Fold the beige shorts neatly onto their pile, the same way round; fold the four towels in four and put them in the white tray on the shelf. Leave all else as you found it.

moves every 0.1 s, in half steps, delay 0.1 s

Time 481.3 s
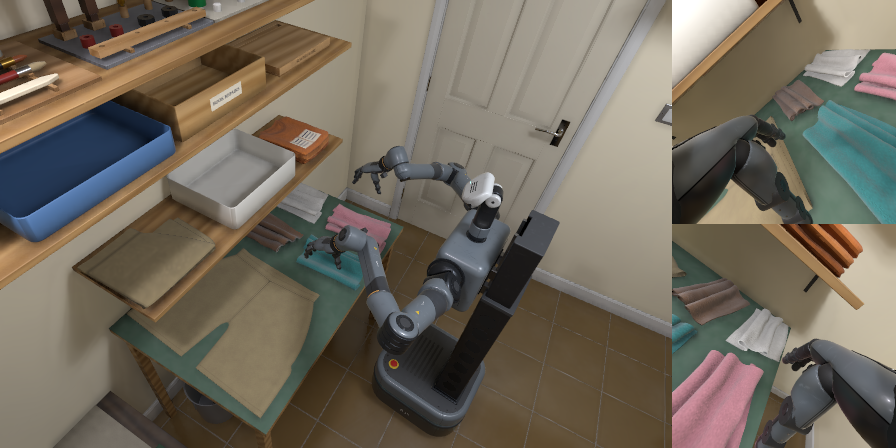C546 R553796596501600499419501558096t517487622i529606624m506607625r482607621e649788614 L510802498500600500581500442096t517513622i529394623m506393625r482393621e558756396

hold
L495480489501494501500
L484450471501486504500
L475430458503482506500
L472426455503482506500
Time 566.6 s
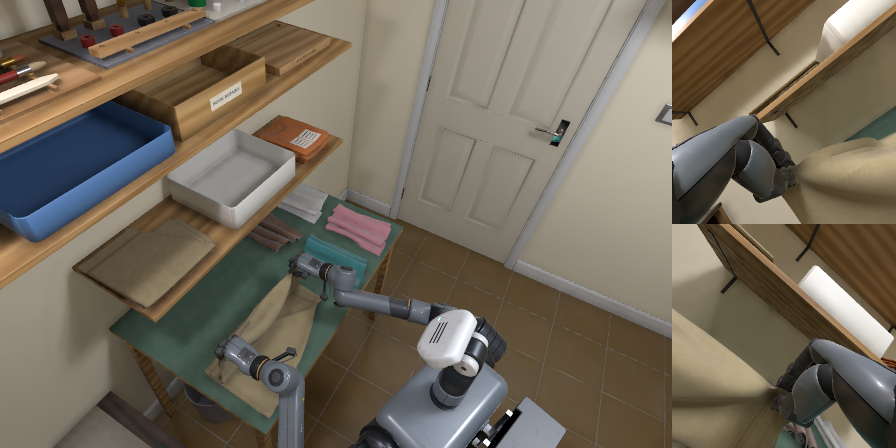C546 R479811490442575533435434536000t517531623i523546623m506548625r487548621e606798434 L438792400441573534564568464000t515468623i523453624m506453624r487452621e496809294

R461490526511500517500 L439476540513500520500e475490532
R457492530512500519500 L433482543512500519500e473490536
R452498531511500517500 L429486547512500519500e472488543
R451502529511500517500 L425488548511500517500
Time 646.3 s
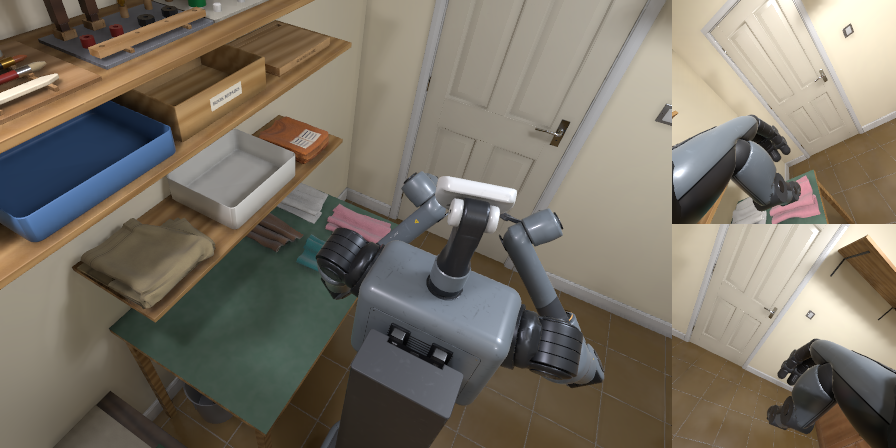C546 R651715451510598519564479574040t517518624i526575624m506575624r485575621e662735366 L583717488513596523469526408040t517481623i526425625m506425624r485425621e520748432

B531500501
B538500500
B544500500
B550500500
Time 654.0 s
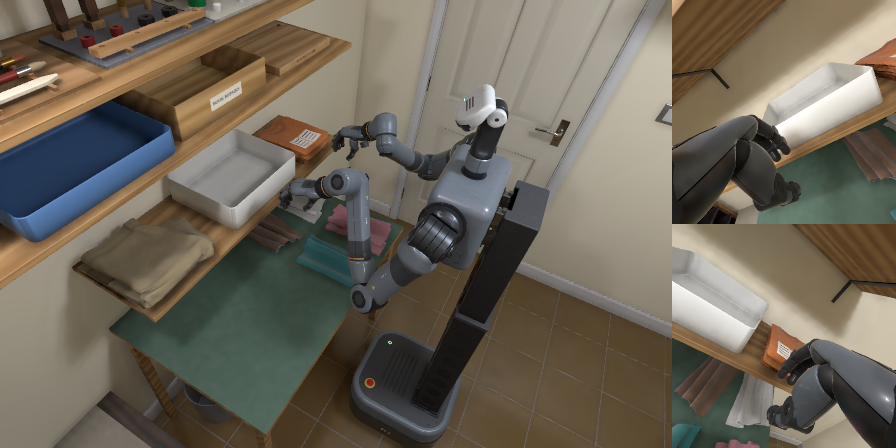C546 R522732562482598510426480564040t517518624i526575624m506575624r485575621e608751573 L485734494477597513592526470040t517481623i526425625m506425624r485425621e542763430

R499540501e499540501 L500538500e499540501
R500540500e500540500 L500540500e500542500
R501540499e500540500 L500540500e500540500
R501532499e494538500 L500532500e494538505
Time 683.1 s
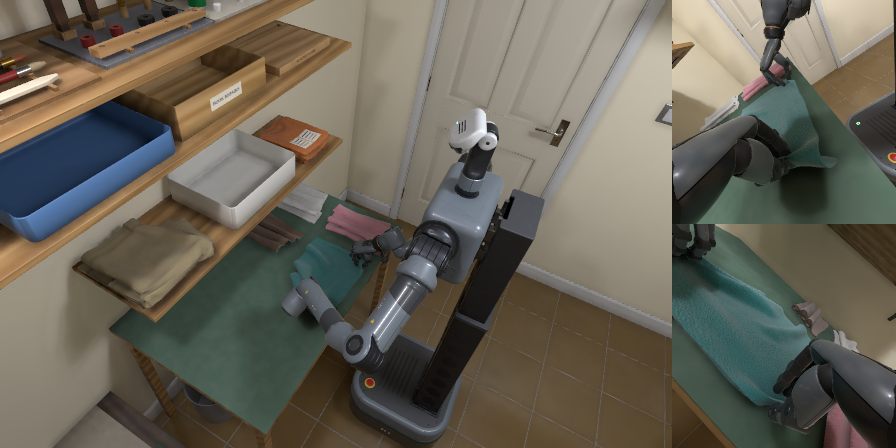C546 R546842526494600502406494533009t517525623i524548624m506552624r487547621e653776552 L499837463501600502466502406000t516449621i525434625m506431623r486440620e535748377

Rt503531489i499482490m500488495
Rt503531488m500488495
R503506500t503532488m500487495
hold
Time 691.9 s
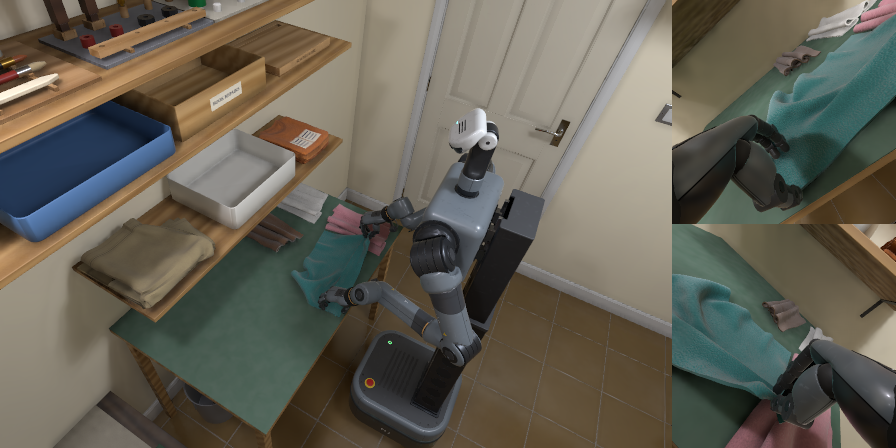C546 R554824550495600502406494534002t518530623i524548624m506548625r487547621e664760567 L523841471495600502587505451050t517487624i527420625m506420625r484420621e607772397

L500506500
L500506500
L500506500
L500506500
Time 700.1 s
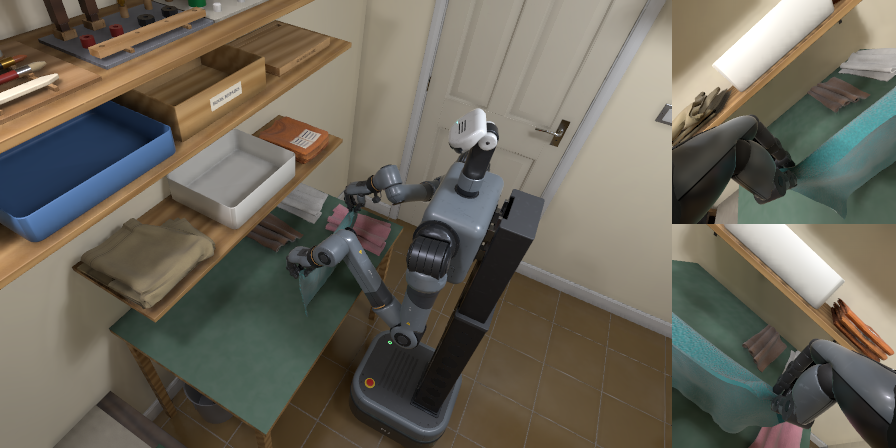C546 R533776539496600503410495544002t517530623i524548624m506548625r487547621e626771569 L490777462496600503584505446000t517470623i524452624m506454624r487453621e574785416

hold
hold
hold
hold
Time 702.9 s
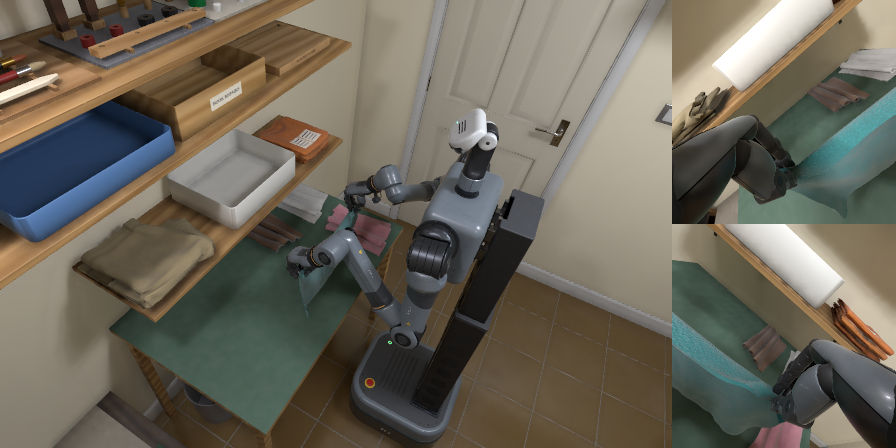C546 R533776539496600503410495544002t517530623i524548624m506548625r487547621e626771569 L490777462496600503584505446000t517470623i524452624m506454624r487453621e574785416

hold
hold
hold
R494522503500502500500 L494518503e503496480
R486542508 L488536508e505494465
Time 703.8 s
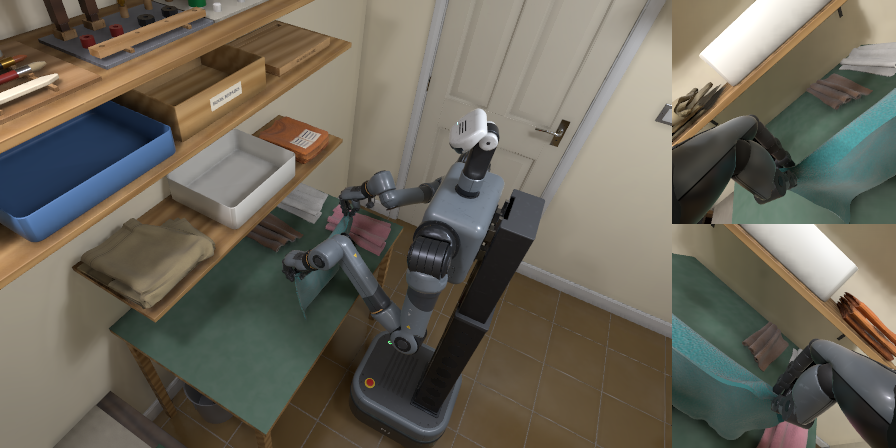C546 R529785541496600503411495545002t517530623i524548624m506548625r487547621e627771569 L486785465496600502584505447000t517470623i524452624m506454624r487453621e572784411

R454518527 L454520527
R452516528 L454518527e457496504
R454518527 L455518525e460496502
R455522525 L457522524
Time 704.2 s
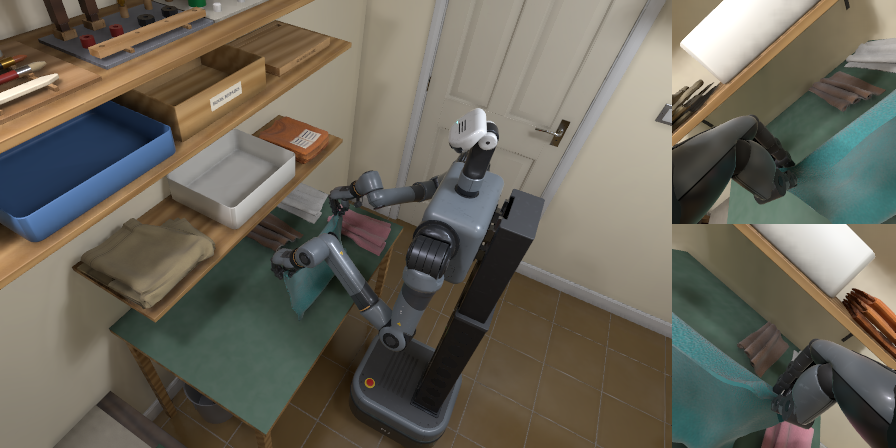C546 R519790547496600503411495545002t517530623i524548624m506548625r487547621e622771569 L476790470496600502585504447000t517470623i524452624m506454624r487453621e564783413

R458528525 L457526524
R458528525 L458530523
R460532524 L461532523
R462534521 L462534521
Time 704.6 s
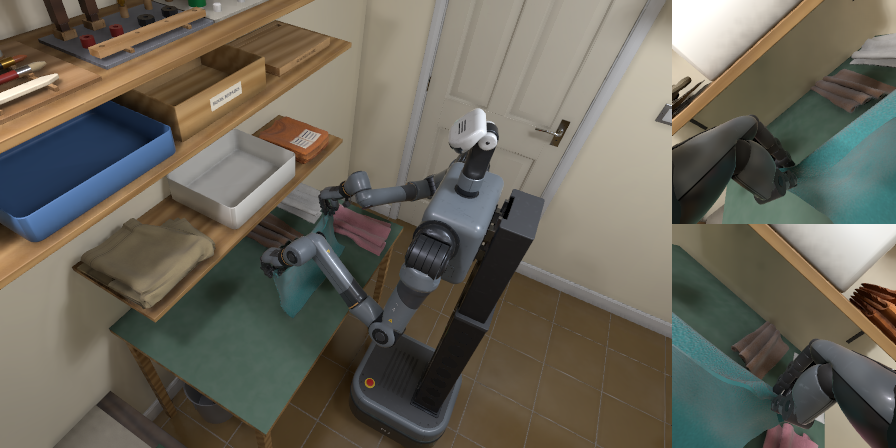C546 R510796552496600503411495545002t517530623i524548624m506549625r487547621e617770569 L466796475496600502585504447000t517470623i524452624m506454624r487453621e557783416

R464538520 L464538520
R465540519 L468540519
R468542519e483498499 L471542516
R473544517e484498498 L473546515
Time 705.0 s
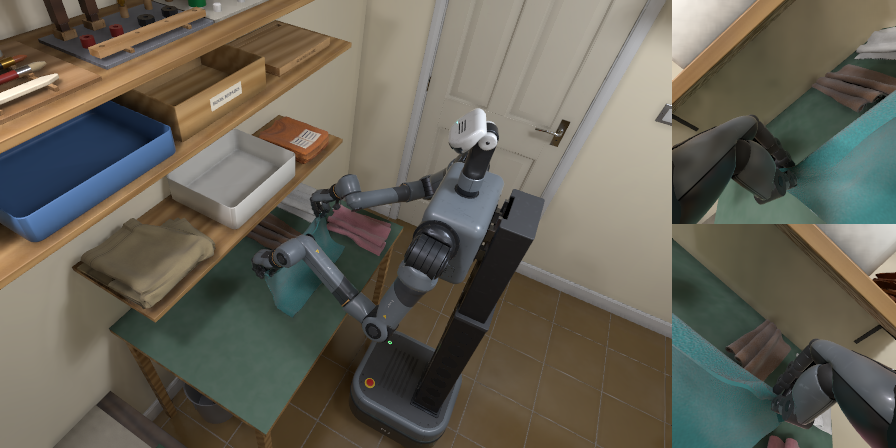C546 R502804557496600502411495545002t517530623i524548624m506549625r487547621e612770568 L458804480496600502585504447000t517470623i524452624m506454624r487453621e552782419

R477548513e488502493 L477548513
R480546511e490504490 L481546512
R489530505e495502494 L489530505
R497510503
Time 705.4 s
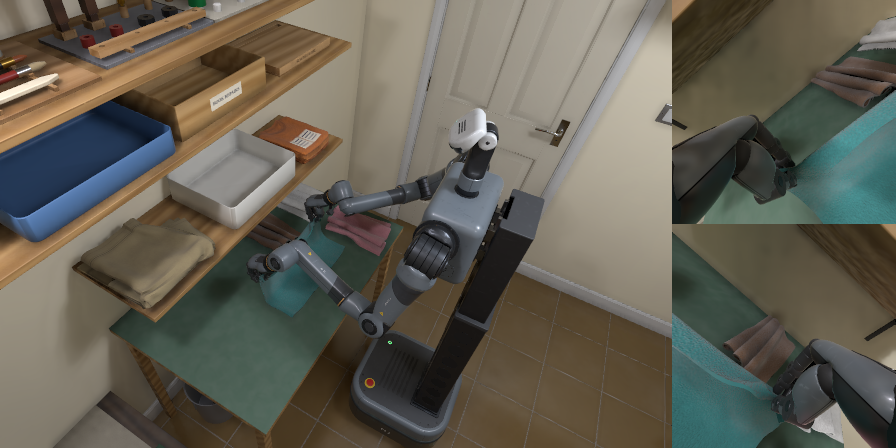C546 R496814560496600502411495545002t517530623i524548624m506549625r487547621e609770567 L453814483496600502585504447000t517470623i524452624m506454624r487453621e550781422

L501500499
hold
hold
hold
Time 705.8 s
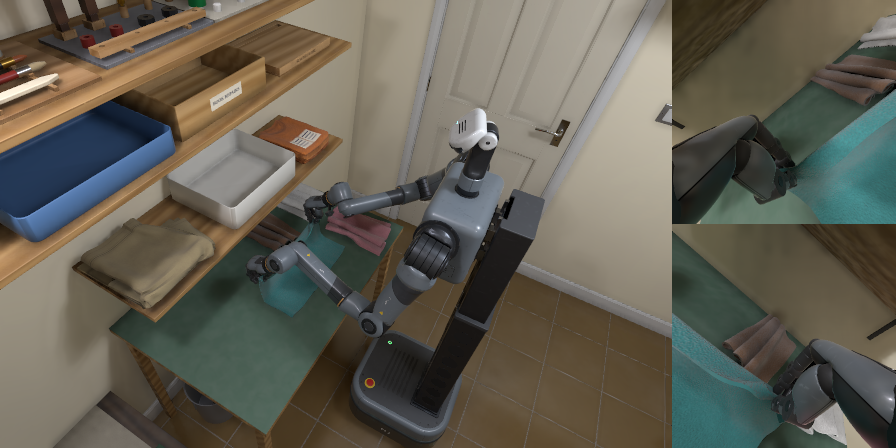C546 R496815560495600502411495545002t517530623i524548624m506549625r487547621e609770567 L453816483496600503585505447000t517470623i524452624m506454624r487453621e550781422

hold
R511504495 L516504493
R524510491 L533508488
R532512487 L540510484501502501500
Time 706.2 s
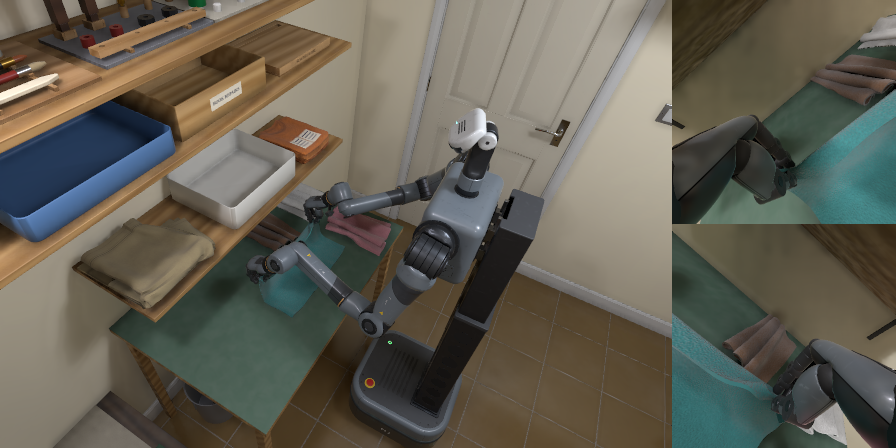C546 R497816560495600502411495545002t517530623i524548624m506549625r487547621e610771567 L454816483496600503585505447000t517470623i524452624m506454624r487453621e551782422

R533512486 L539512483
R532516484 L536516483
R530518483 L533518483
R532518481 L532518481
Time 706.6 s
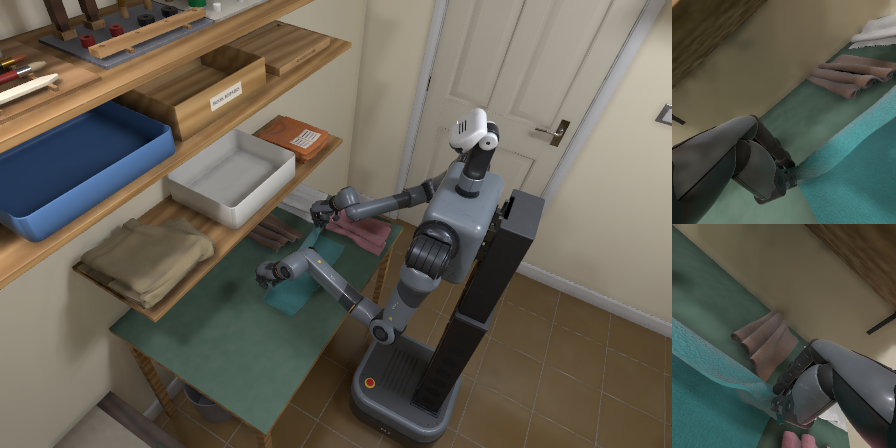C546 R504819556495600502411495545002t517530623i524548624m506549625r487547621e616773566 L462819479495600503584506446000t517470623i524452624m506454624r487453621e559784418

R535520481 L533520480
R535520481 L533520480
R532522481 L532524481
R530526483 L529526484
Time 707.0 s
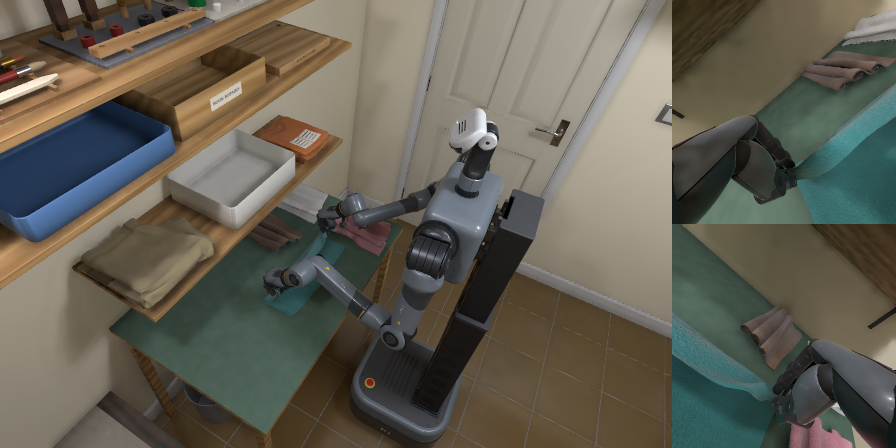C546 R511823552495600502411495545002t517530623i524548624m506549625r487547621e622774564 L469823475495600503584506446000t517470623i524452624m506454624r487453621e567784414

R529530484 L526528484
R523532487e521502496 L523530487
R520534489 L520534489
R516536493 L514538492
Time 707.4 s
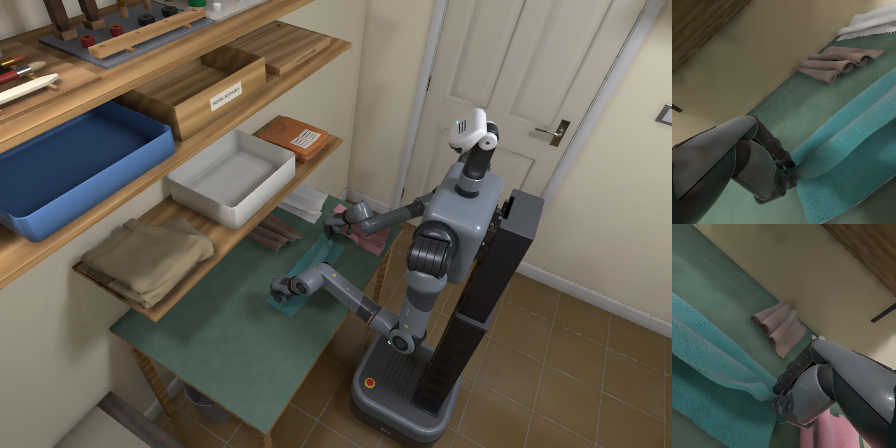C546 R517829549495600502411495545002t517530623i524548624m506549625r487547621e628776562 L475829472495600503584506446000t517470623i524452624m506454624r487453621e573784411

R510538493 L510538493
R504524496 L504524496
hold
hold
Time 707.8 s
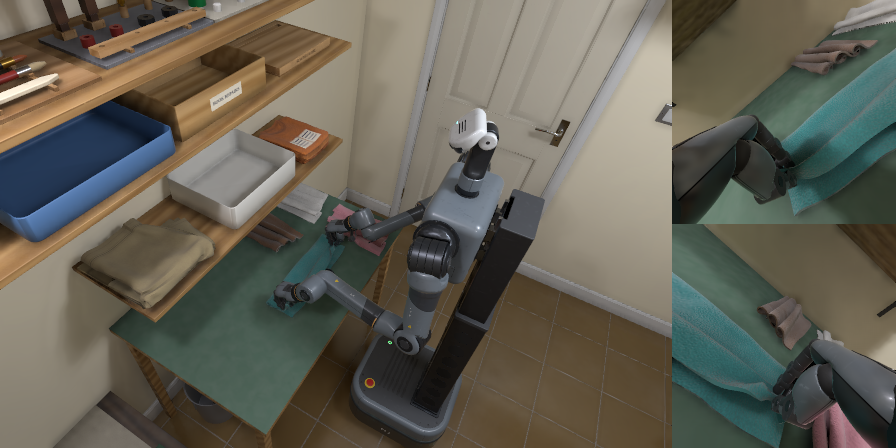C546 R519836548495600502411495545002t517530623i524548624m506549625r487547621e629777560 L477836470495600503584506446000t517470623i524452624m506454624r487453621e576784411

hold
hold
hold
L499498499
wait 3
R504506499 L504506499
R507514499 L507512496
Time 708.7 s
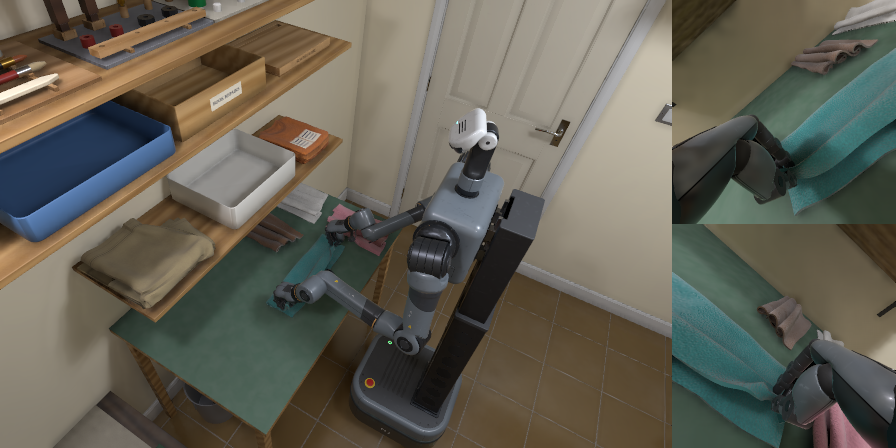C546 R519836548495600502411495545002t517530623i524548624m506549625r487547621e629777560 L477836470495600503584506446000t517470623i524452624m506454624r487453621e576784411

R509518497499498501500 L510516496
R507516496 L510516496499500499500e502498490
R506508497 L506510497e498498489
R501502499 Le497500494
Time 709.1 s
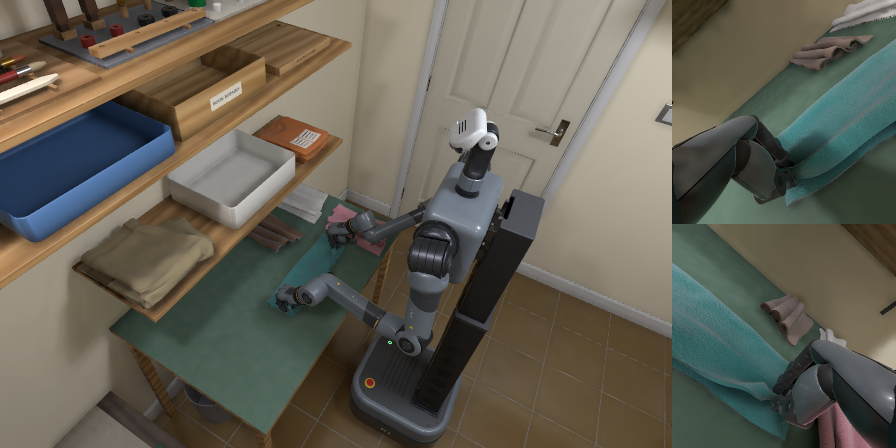C546 R521839547495600502410495544002t517530623i524548624m506549625r487547621e631777560 L479839469496600502584505446000t517470623i524452624m506454624r487453621e577784410

hold
hold
R503502500t503531489i498481491m500489494r500501500 L501500499t503470488r500499500
R504502499t502522493i499491496m500498497r499507501 L504500499t502478493i499508496m500499498r499493501
R506502497t500503499i501511501m500512500r498521502 L506500497t500497499i501489501m500486501r498480502
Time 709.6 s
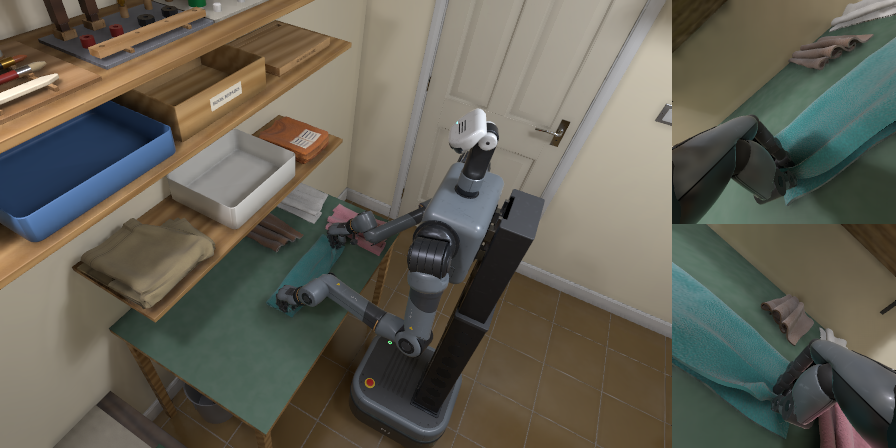C546 R521839547495600502410495544002t517530623i524548624m506549625r487548621e631777560 L480839469496600503584505446000t517470623i524452624m506454624r487452621e577784409

R506500497t500489501i502523502m500521501r498522500 L506500497t500511501i502476501m500476501r498472501
R506500497501500499500t500486501i502526500m500525501r498517500 L504500496t500515501i502477501m500479501r498480499
R507502496t500486501i502523499m500517499r499508498 L506500497500498500500i502481499m500486500r499491498
R506502495t500494500i502516497m500508498r499507499 L507500496t500506500i501491499m500491500r500497499
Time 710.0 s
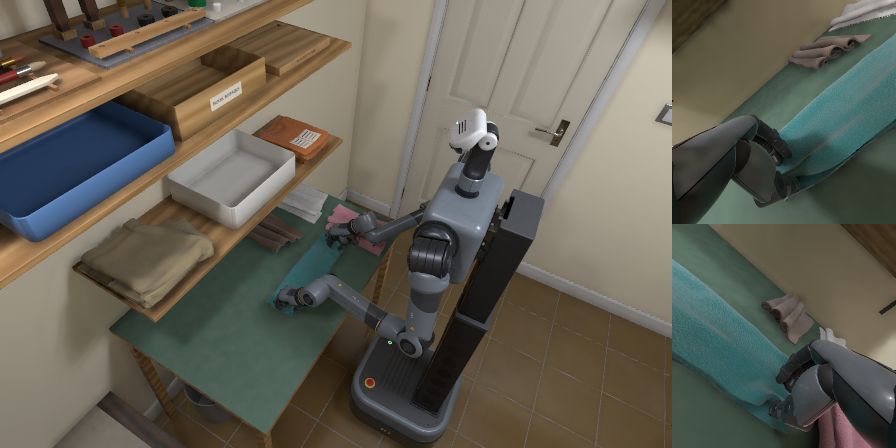C546 R522839546495600502410495544033t517521624i526570625m506572626r485570622e632777560 L481839469496600502584505446032t517479624i526430625m506431625r485427622e578784408

R507500496t500499500i501506499m500501499 L507500496t500501500i500497500
R506500497i500498501r500503500 L506500497
R506500497 L506500497i500501500
R504500496i500496501 L506500497
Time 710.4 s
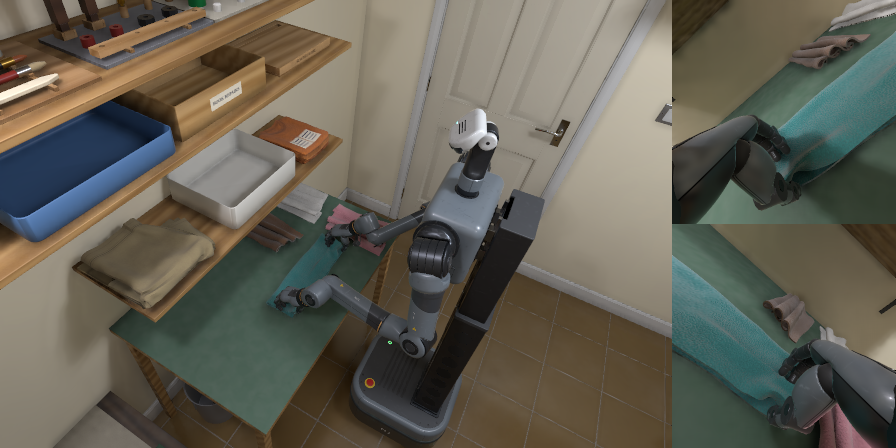C546 R524840545495600502410495544042t517518624i526578624m506575625r485575621e633777559 L482839468496600503585505447041t517482624i526425625m506425625r485425621e580783408

R506500497i500497500 L506500497
hold
Ri500498500 L501500499503500500500
hold
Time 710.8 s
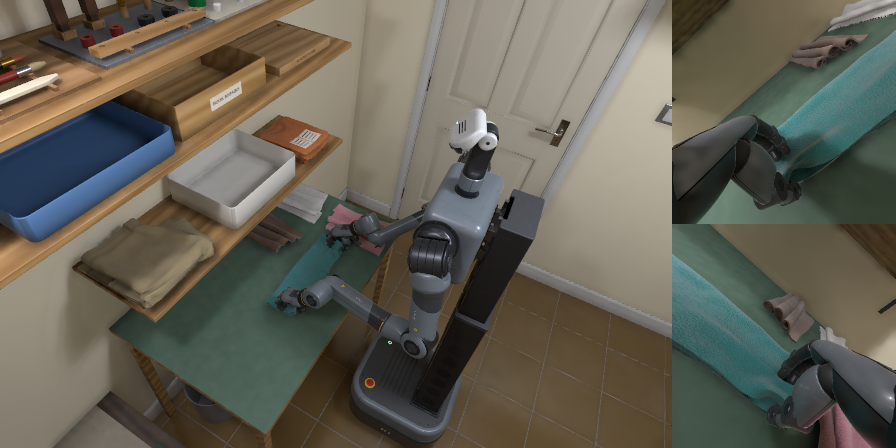C546 R525839545495600502410495544041t517518624i526575625m506575625r485575621e634777559 L483839468496600503585505447040t517482624i526425624m506425625r485425621e581783408

L499500499500500500500
R503500497 L501500499
R516500488 L514498492
R530500480 L530498483
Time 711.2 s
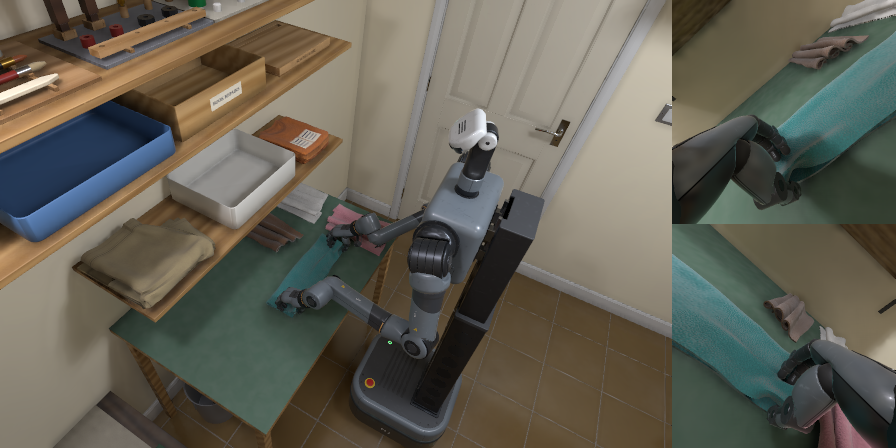C546 R525839545495600502410495544040t517518624i526575625m506575625r485575621e634777559 L484839467496600503585505447040t517482624i526425624m506425625r485425621e581783407

R538500476500502500500e527496497 L538498479499502501500
R536496477e527496497 L538496479
R533488480i500501500 L533488480
R532480484 L530482483
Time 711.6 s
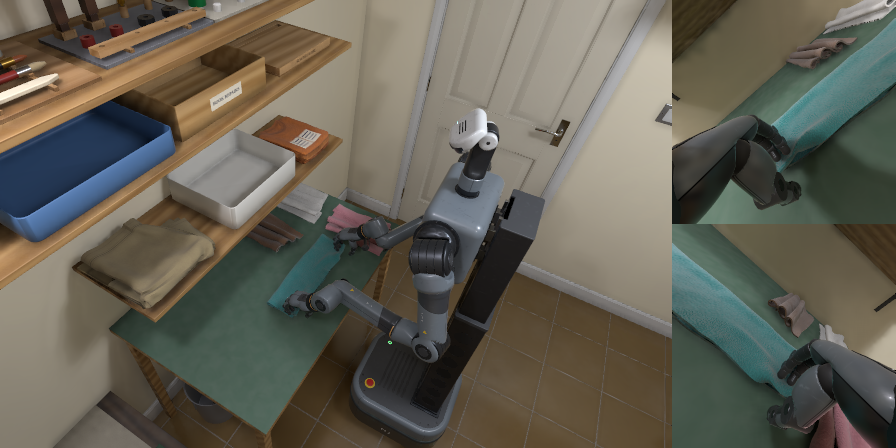C546 R533839540495600503411494545040t517518624i526574625m506575625r485575621e640777558 L491839463495600503584506446041t517482624i526425624m506425625r485425621e588781404

R525472485 L525474485
R519468488 L520468489
R513462493 L513460493
R507460496 L507458496
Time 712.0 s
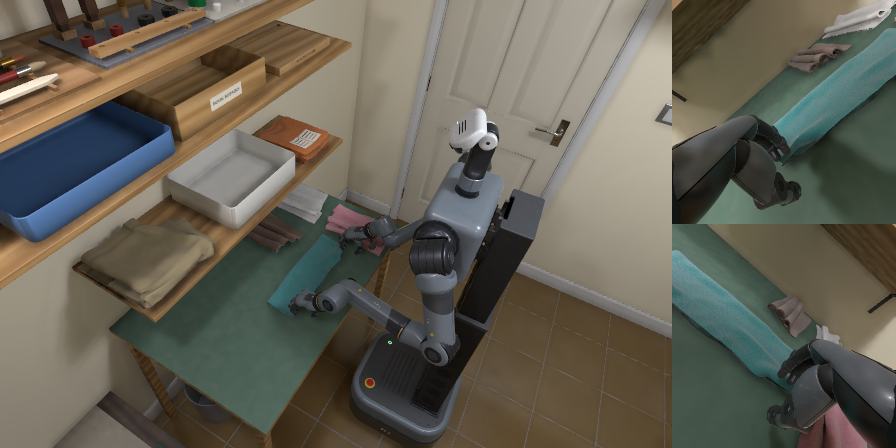C546 R538833537495600503411494545040t517518624i526575625m506575625r485575621e645776557 L496832460495600503584506446040t517482624i526425624m506425625r485425621e594778400

R501472499 L503474497
L500490500
hold
R500500500 L500500500
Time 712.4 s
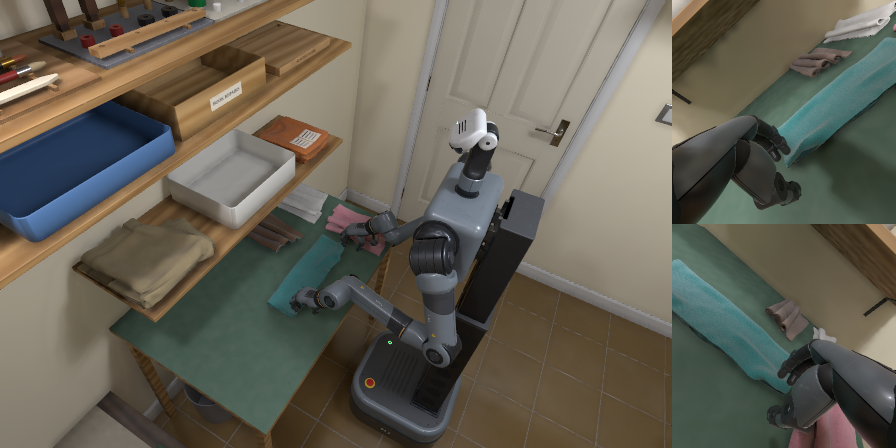C546 R538828537495600502411495545040t517518624i526575625m506575625r485575621e647775558 L497827460495600503584506446040t517482624i526425624m506425625r485425621e595778399

R501498504500498500500t500498500i500502500m500502500r500503500 L501500504499502499500t500502500i500497500m500497500r500497500
R515492530500488500500t500495500i500505500m500505500r500505500e517472536 L502494523499514499500t500507500i501492500m500493500r499492500
R528484556500478500500e535446563 L503486544497528497500
R532480569500472500500 L504484557497534497500
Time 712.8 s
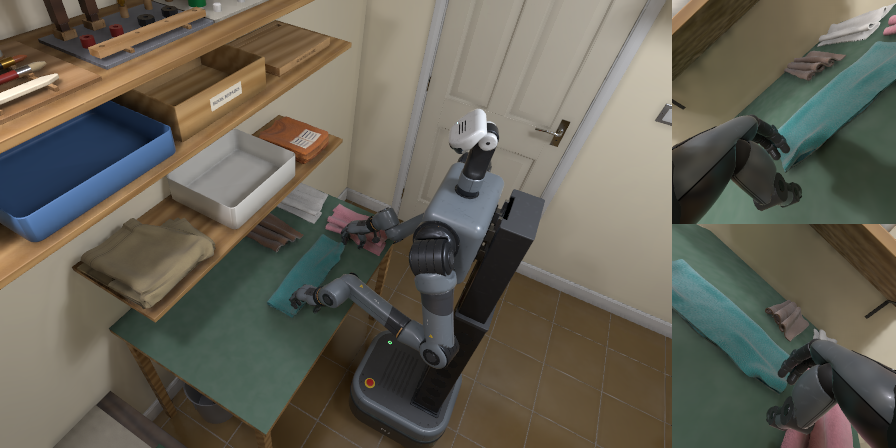C546 R540827541495600502408495540046t517516624i526578625m506578625r485578621e648773561 L497827463496600502580504440048t517485624i527421625m506420625r485420621e592778398

R530480568499470499500 L504484560497534497500
R528480562499472499500 L507488560499534496500
R524484557500472500500 L508490561499534496500
R519490553501472499500 L509494563497534497500
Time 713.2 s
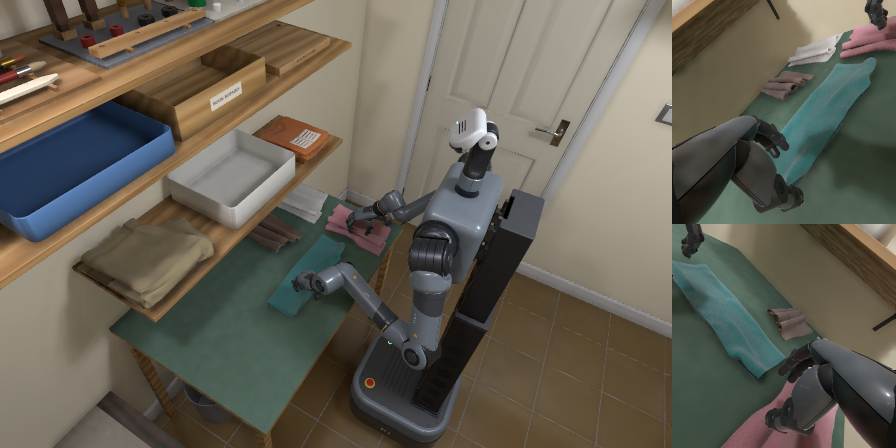C546 R547822555495600501402495519050t517514624i527580625m506580625r484580621e656757576 L498824476499600501562501422055t517489624i527418624m506418625r484417621e580779396

R515492549500472500500 L511496564497534497500
R514494547500470500500 L513498570499534499500
R513496546500470500500 L513500573499534499500
R513498543499472499500 L514502577499534499500
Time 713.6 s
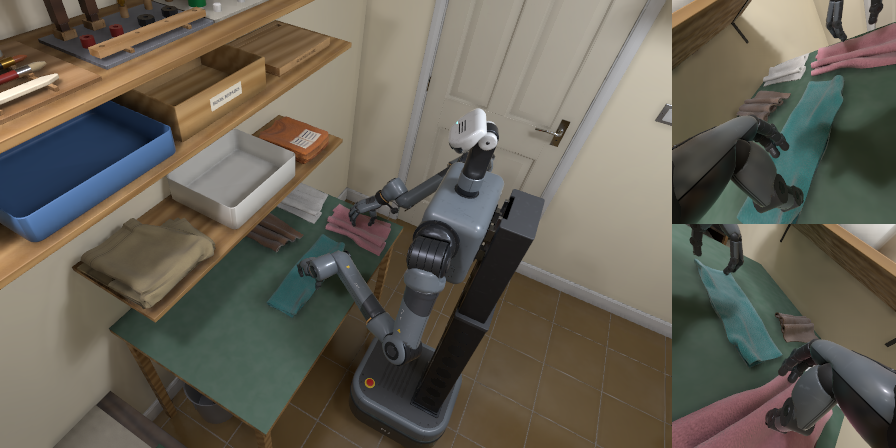C546 R550821565495600500400495497050t517513624i527580625m506580625r484580621e657741585 L501823490500600499540499408055t517489624i527418624m506418625r484417621e566780399

R510498540499472499500 L517502577499534499500
R509498538500472500500 L520502580499534499500
R507498537500472500500 L520502580499534501500
R505498534499474499500 L519502576499532501500e458498558
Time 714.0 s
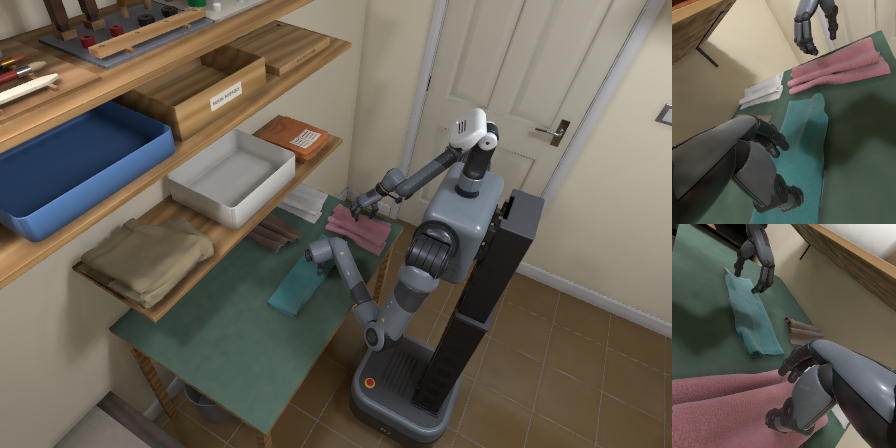C546 R552821574495600499403495476050t517513624i527580625m506580625r484580621e652726592 L504824507501600497516497401055t517489624i527418624m506418625r484417621e554780409

R503496530499476499500 L519504570499530499500
R503498527501480499500 L516504561499526499500
R502498523501482499500e451452513 L515502551500522500500e482496528
R504500519500484497500e460468507 L514502544500520500500
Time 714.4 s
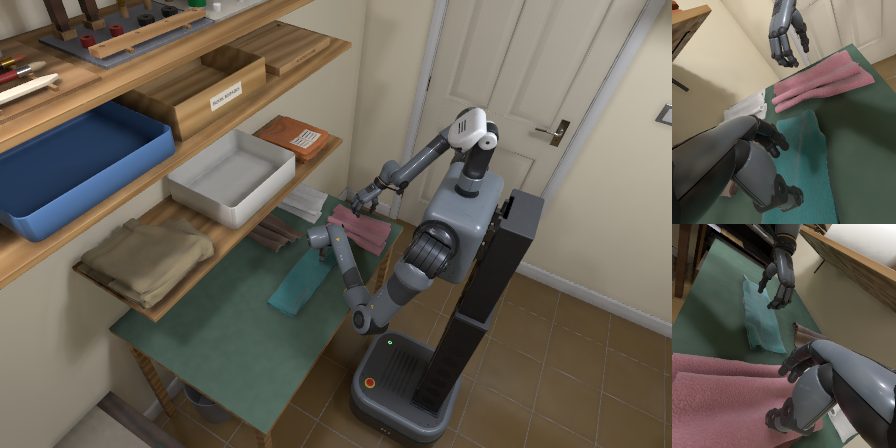C546 R553820581495600499408495460050t517513624i527580625m506580625r484580621e642712597 L508825522500600495494495400055t517489624i527418624m506418625r484417621e545779421

R501498513499482499500e472486505 L514504547499520499500
R498500513499478499500e491510503 L518508560499522499500
R495498515499474499500 L522512570500526500500
R498500518499472499500 L524520573499528501500e472476567
